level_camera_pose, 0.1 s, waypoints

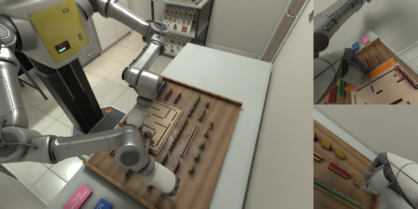R 14 635 169, 0 100 0, 86 0 -50, 6, tips 16 35 134, 17 66 135, 6 47 81, -11 44 71. L -110 608 378, -3 100 6, 49 -3 87, 0, tips 17 -42 134, 18 -59 135, 7 -49 68, -11 -47 61. Base. Camera 698, -2 76 65, 100 3 0
R503659292500600500586500450006t500500500i500500500m500500500r500500500 L473652344497600506549497587000t500500500i500500500m500500500r500500500 B500500500

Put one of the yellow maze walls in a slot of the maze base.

R504663292500600500586500450000t502508500i501494500 L472657344498600507548495588000t501488496i502510496
